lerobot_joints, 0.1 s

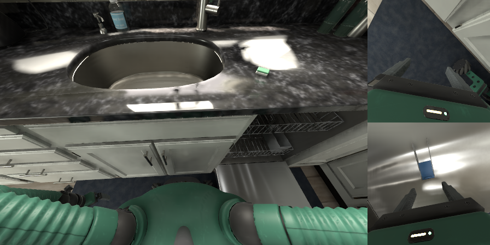R joints 94 52 0 124 -2 4 -2, 38 -519 277, 0 0 -100, -100 0 0, 80. L joints 74 37 2 135 -9 8 -35, 149 475 344, 0 -1 -100, 48 -88 0, 110. Torso joints 175. Base. Camera 104 -4 1157, 58 -3 -82, -5 -100 0
{"right_j1.pos": 94.3, "right_j2.pos": 51.6, "right_j3.pos": 0.3, "right_j4.pos": 124.5, "right_j5.pos": -2.3, "right_j6.pos": 3.8, "right_j7.pos": -2.1, "right_grip.pos": 73, "left_j1.pos": 74.5, "left_j2.pos": 36.8, "left_j3.pos": 2.2, "left_j4.pos": 135.2, "left_j5.pos": -9.2, "left_j6.pos": 8.5, "left_j7.pos": -35.0, "left_grip.pos": 100, "t1.pos": 174.8, "forward.pos": 0.0, "left.pos": 0.0, "turn_left.pos": 0.0}

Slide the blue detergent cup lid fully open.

{"right_j1.pos": 94.5, "right_j2.pos": 51.6, "right_j3.pos": 0.4, "right_j4.pos": 124.5, "right_j5.pos": -2.4, "right_j6.pos": 3.8, "right_j7.pos": -2.2, "right_grip.pos": 73, "left_j1.pos": 74.7, "left_j2.pos": 36.8, "left_j3.pos": 2.4, "left_j4.pos": 135.2, "left_j5.pos": -9.2, "left_j6.pos": 8.4, "left_j7.pos": -35.1, "left_grip.pos": 100, "t1.pos": 174.8, "forward.pos": 4.7, "left.pos": 0.0, "turn_left.pos": 0.0}
